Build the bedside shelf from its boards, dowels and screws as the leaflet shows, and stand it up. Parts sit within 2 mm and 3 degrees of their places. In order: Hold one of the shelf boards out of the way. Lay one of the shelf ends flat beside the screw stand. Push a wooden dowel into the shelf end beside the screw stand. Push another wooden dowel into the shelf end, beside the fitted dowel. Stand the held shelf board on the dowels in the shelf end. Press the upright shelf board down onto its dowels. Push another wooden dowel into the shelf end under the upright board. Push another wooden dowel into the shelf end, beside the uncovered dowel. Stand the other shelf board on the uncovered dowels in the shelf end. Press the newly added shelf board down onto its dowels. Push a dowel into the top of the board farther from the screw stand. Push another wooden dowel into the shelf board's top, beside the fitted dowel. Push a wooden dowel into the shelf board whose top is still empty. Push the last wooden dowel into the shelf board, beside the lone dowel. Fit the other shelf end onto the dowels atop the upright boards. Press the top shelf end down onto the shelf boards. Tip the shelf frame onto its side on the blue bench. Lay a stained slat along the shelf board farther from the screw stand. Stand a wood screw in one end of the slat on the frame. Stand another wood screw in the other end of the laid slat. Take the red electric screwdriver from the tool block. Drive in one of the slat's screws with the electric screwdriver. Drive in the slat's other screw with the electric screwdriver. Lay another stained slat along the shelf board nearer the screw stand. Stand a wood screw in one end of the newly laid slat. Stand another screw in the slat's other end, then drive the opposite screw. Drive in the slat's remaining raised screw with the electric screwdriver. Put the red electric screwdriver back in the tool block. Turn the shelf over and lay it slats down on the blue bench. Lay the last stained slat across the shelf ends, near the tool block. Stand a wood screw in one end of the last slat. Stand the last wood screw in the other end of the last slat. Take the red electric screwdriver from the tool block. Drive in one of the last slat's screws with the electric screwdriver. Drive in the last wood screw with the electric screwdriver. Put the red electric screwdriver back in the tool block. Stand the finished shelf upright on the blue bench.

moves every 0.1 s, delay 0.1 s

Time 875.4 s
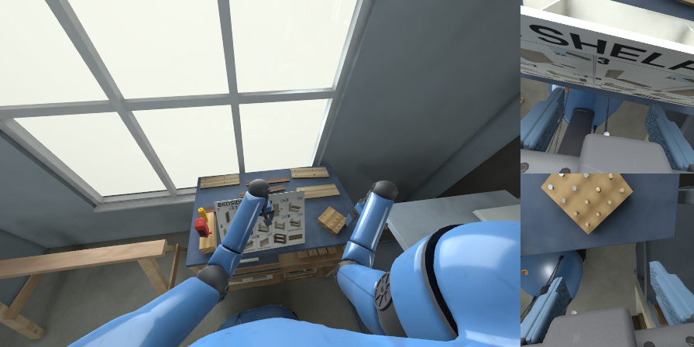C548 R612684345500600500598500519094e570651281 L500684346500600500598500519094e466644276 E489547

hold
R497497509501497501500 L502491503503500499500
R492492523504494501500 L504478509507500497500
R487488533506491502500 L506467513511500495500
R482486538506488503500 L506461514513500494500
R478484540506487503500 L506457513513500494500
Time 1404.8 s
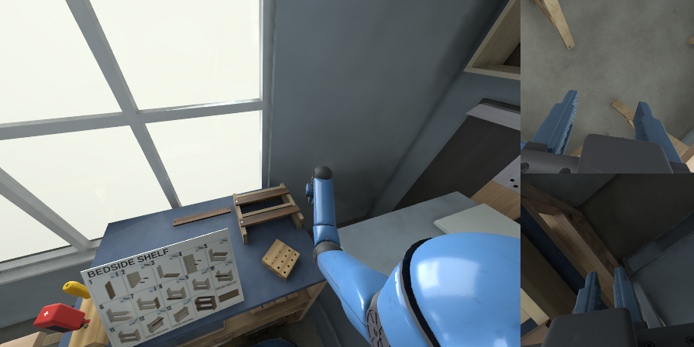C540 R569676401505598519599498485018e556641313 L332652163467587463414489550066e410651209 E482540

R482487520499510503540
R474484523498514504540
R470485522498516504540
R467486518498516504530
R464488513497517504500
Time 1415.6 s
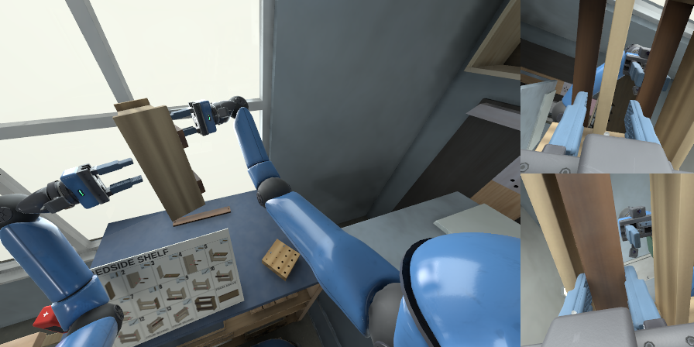C540 R435555364421502438513598487039e511593337 L416576344579501562490402514045e405636269 E482540

L510500504501500498500
L512500505
L511499505501499499500
L507499502
L503499499
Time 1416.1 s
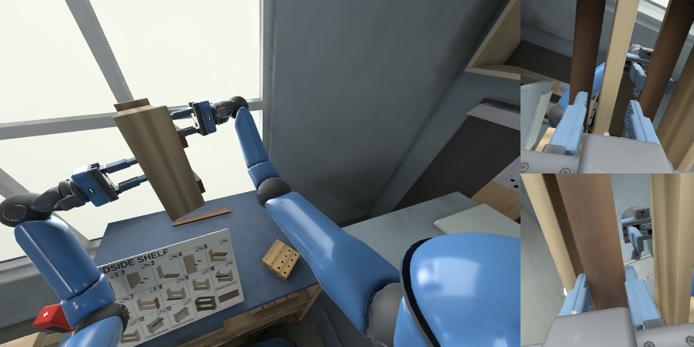C540 R435555364421502438513598487039e511593337 L420576347578498562487402513045e408638270 E482540

L505499502
R500497498 L510499506
L512498507
L512498507
L512499507
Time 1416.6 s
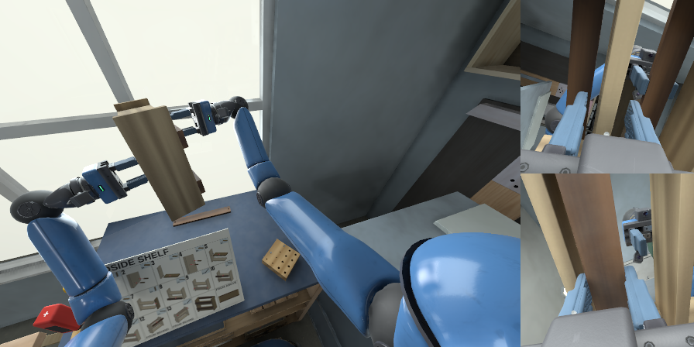C540 R435555364421502438513598487039e511593337 L424576350578498562487402513045e410638271 E482540

L512499507
L511499507
L510498506
L507498503
hold
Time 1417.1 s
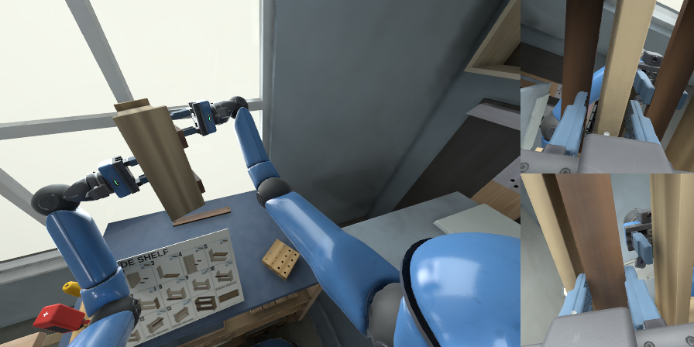C540 R435555364421502438513598487039e511593337 L430576354578498562487402513045e413638274 E482540

hold
L501499498500500500460
L501499498500500500460
L501499498500500500460
hold
L501499498500500500460
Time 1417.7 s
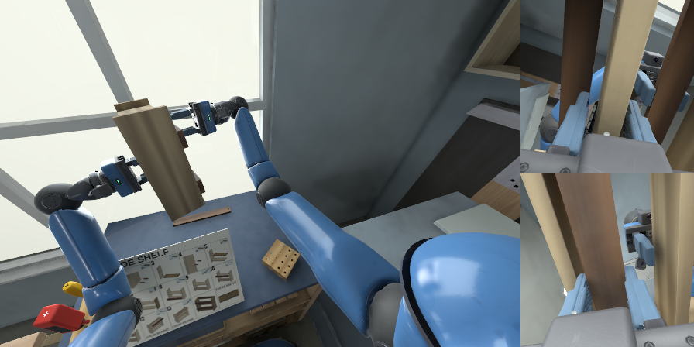C540 R435555364421502438513598487039e511593337 L431576355578498562487402513034e414638274 E482540

hold
hold
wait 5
R501498498500500503525
hold
hold
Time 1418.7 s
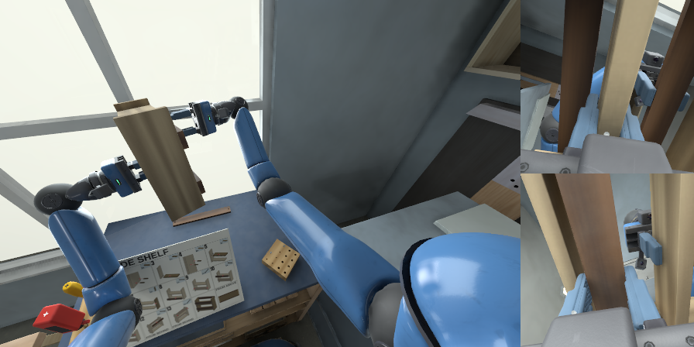C540 R435555363421501438512598487040e511593337 L431576354578498562488402513022e414638274 E482540

hold
hold
R501500499
R507499503
R518499512
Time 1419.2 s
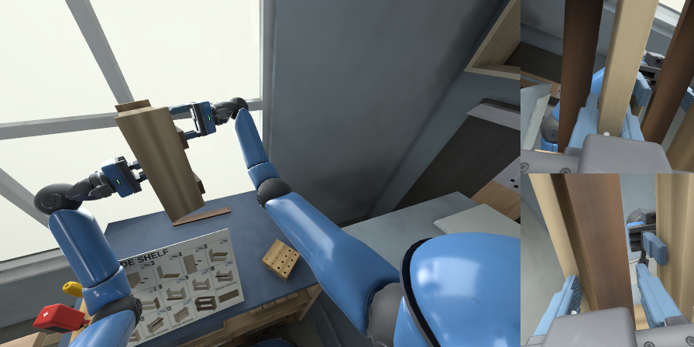C540 R436554364421500438510599487064e511594337 L431577354578499562488402514022e414638274 E482540

R526499518 L501496499
R529499519
R522499514
R510499506
hold
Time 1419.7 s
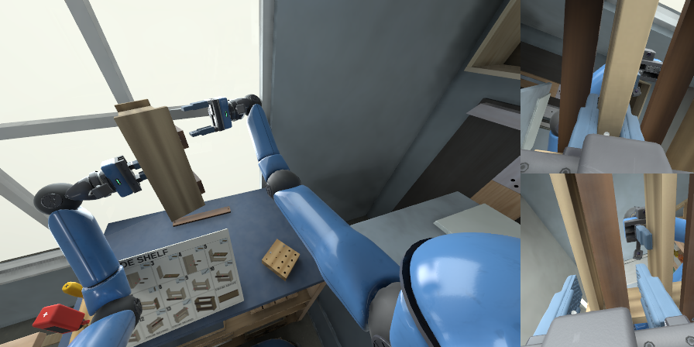C540 R447554373421499438510599486064e518589340 L431577355578499562488402514022e413638274 E482540

hold
hold
hold
hold
R502500499
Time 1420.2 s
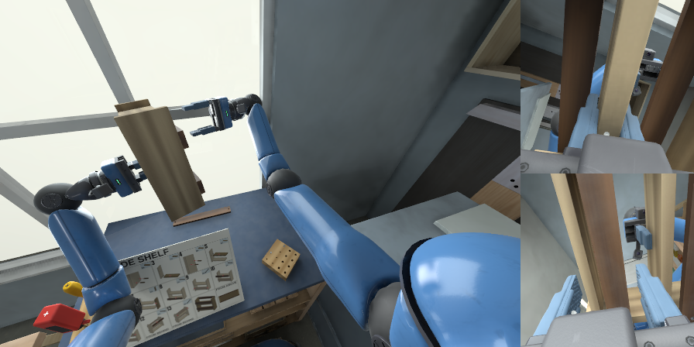C540 R447554373421500438510599487064e518588341 L431577355578499562487402514022e414638274 E482540

hold
hold
hold
R501497498 L501495498
R501490498e500491500 L501488498e500492500
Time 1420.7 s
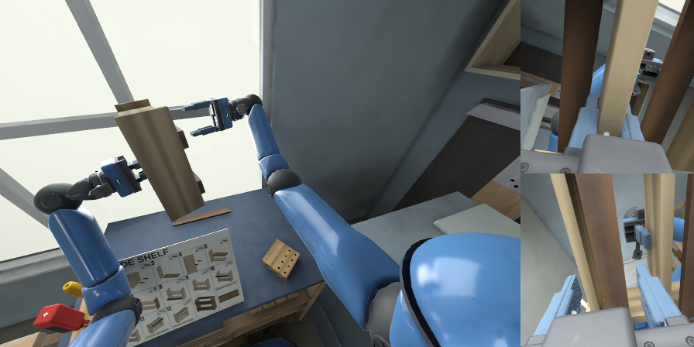C540 R447554373421500438510599486064e518588341 L431577355578499562487402514022e414638274 E482540

R501482498e500482500 L501480498e500483500
R501476498e500477500 L501472498e499477502
R501474497e500476501 L501470498e498477503
R501475497e500478500 L501473498502500499500e499479502
R501479498e500481500 L501478498e500481500
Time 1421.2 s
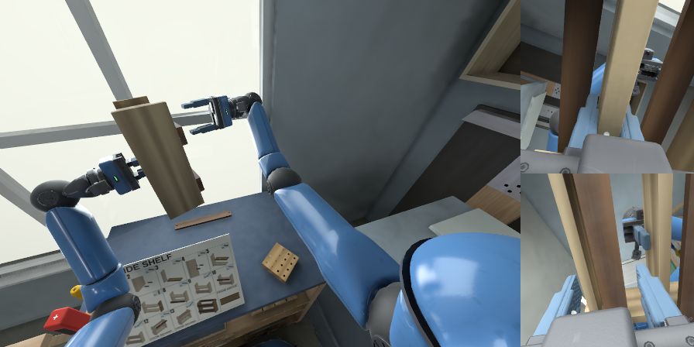C540 R447553373421500438510599487064e518588341 L430574355578499562488402514022e413637275 E482540

R501484499e500484499 L501483499e502483498
Re501490499 Le502490496
hold
L501497498
hold
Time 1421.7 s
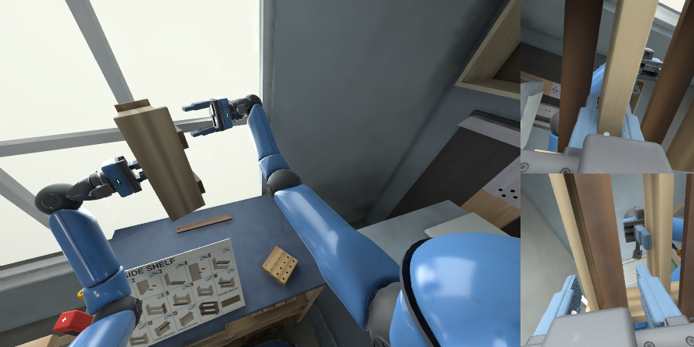C540 R447555373421500438510599487064e518589341 L431577355578498562487402513022e414638274 E482540

hold
hold
E502500
E516502
E544507
E577512
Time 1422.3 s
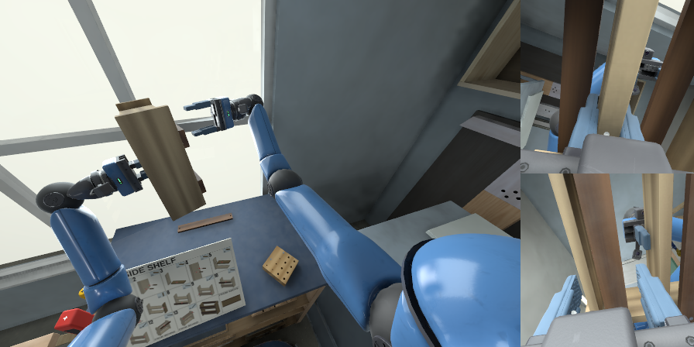C540 R450554374420500440510599486064e520588341 L433576356579498561487402513022e414637276 E483540

E605516
E620518
E619518
E601515
E569511
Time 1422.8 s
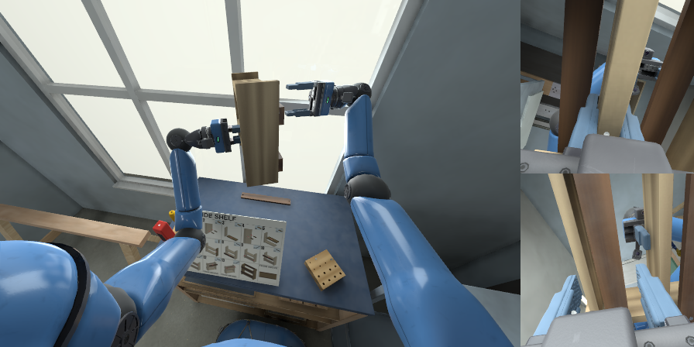C545 R531553381401500489502599483064e574587316 L507574374599498512496402518022e450636314 E514545

hold
hold
hold
hold
hold
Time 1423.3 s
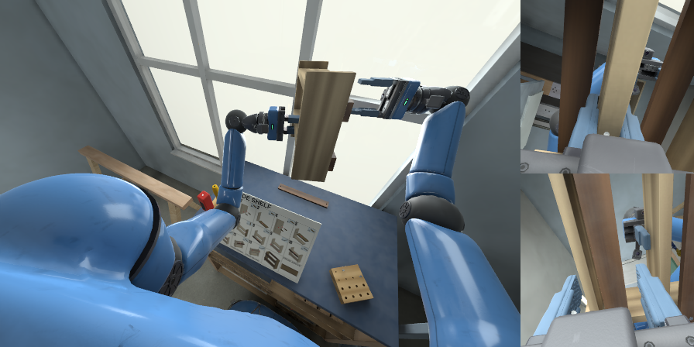C547 R566552370401500513498599483064e593586296 L541574369599498488500402518022e471635324 E528547

hold
L499499498
L495512496501496501500
L490527495500492504500
L487536498499490507500
L486538501499489508500
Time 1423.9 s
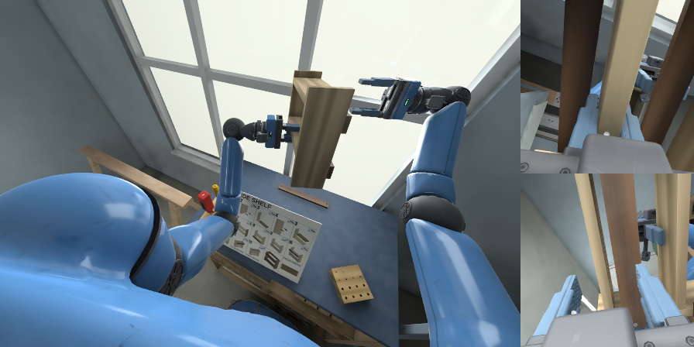C547 R566552370401500513498599483064e593586296 L538583368600504497504402519022e470639319 E528547

L485537507499488509500
L485536512497488510500
L485534518496488510500
R500499499 L484534522496488511500
L484533525495489511500
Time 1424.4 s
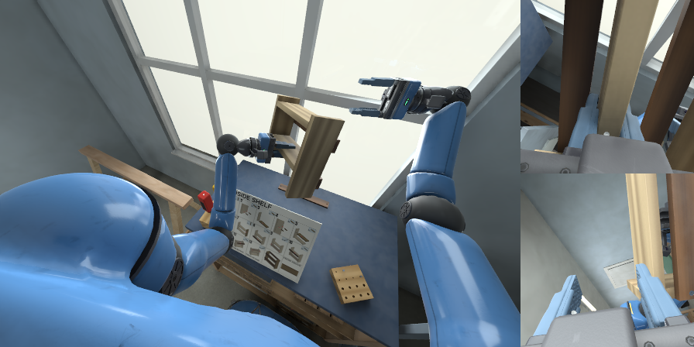C547 R566552370401500513498599483064e593586297 L530605376594526520520406527022e466647309 E528547

L483532527494489510500
L482531529494489510500
L481530530494489510500
L481530530493490510500
L481530530492490510500
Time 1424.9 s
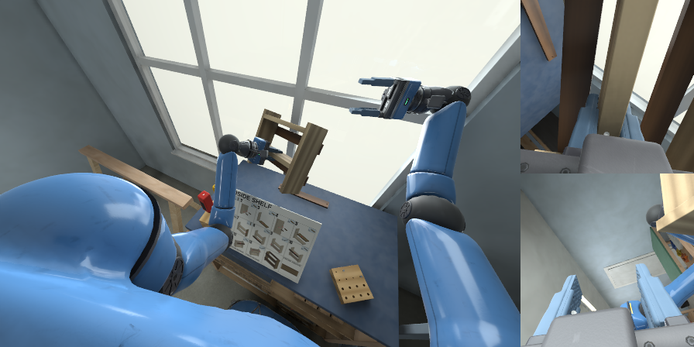C547 R566552370401500513498599483064e593586296 L520625392579551534533418546022e465646310 E528547

L480530530493491510500
L479530528493491510500
L479530526492491510500
L479530524492492511500
L479530521492493511500
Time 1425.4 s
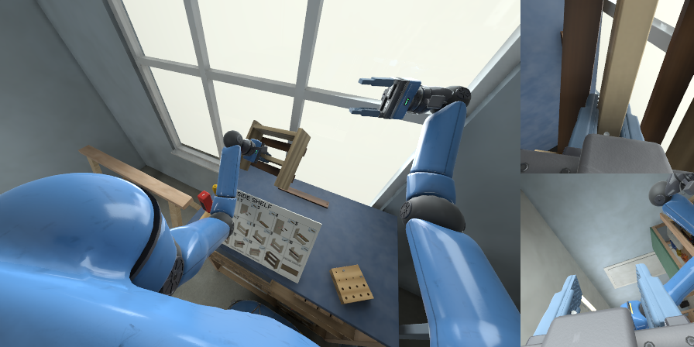C547 R566552370401500513498599483064e593586296 L509645409558574534540437567022e466641318 E528547

L479531518492493511500
L479531515492493511500
L479531512492494512500
L478531507492496512500
L478532503492497512500
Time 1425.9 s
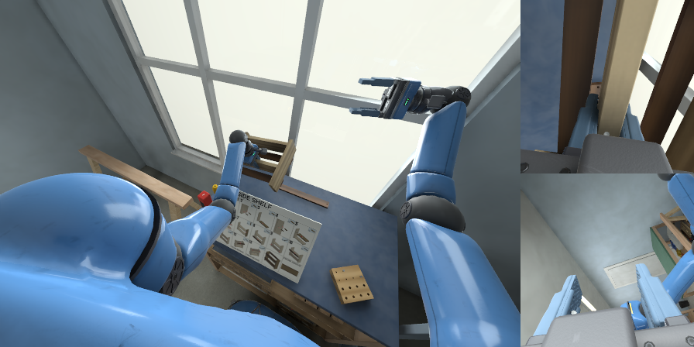C547 R566552370401500513498599483064e593586296 L497666418533592523543464583022e467633327 E528547

L478532499492497512500
L478532495491498513500
L478533490491500513500
L480533487492501511500
L487526490495500507500
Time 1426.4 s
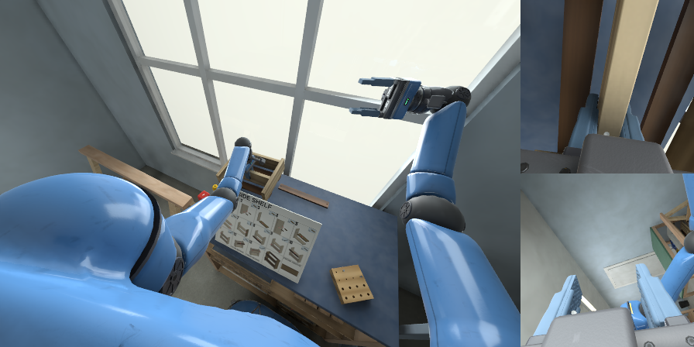C547 R566552370401500513498599483064e593586296 L485688416506600504546494588022e469626334 E528547

L494517495499500503500
L498511499
L500509498
L500505499
L501502500
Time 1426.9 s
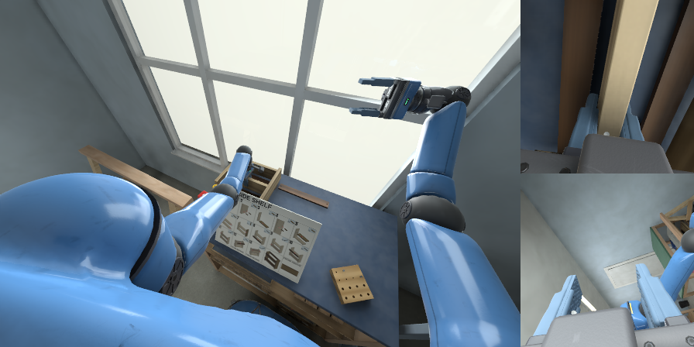C547 R566552370401500513498599483064e593586296 L482699414501600500547500588022e470624336 E528547

L501500500
hold
hold
hold
L500500499500500499520
hold
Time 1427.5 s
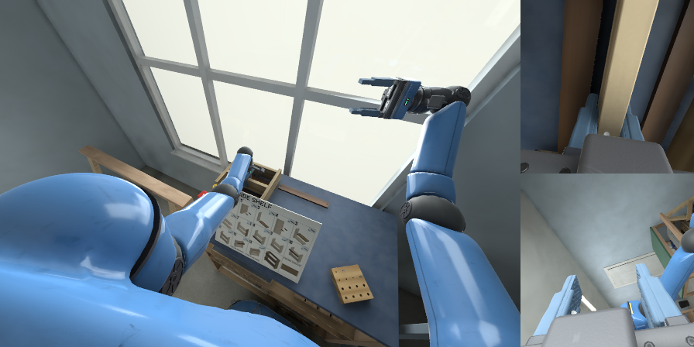C547 R566552370401500513498599483064e593586297 L482700414500600501546499589022e470623336 E528547

hold
hold
hold
hold
L500493499
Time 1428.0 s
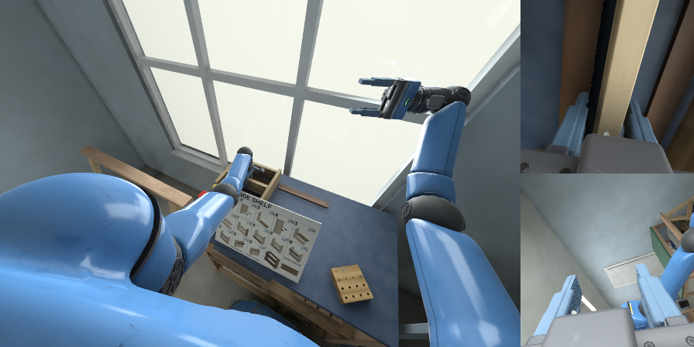C547 R566552370401500513498599483064e593586297 L482700414500600501546499589042e470623337 E528547

L500480500
L500472500
L500470499
L500469499
L500469499
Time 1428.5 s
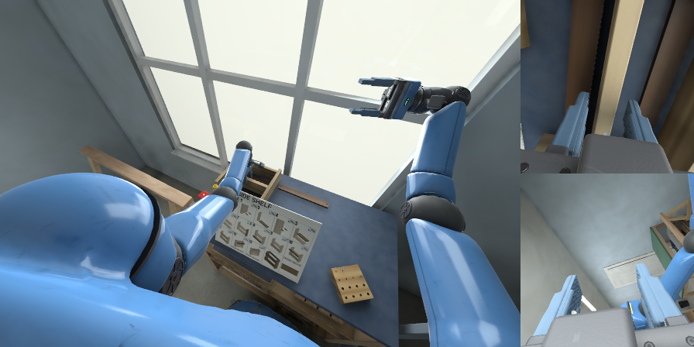C547 R566552370401500513498599483064e593586297 L482689414501600501546499589042e469626335 E528547

L500477499
L500490500
hold
hold
hold
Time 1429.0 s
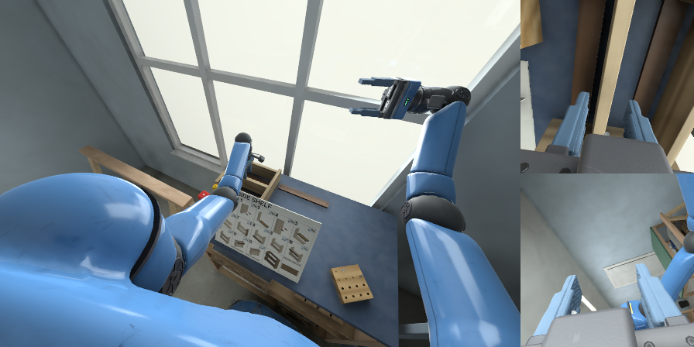C547 R566552370401500513498599483064e593586297 L482680414501600501546499589042e470626335 E528547

hold
L500499500
L500499501
hold
L500500500
hold
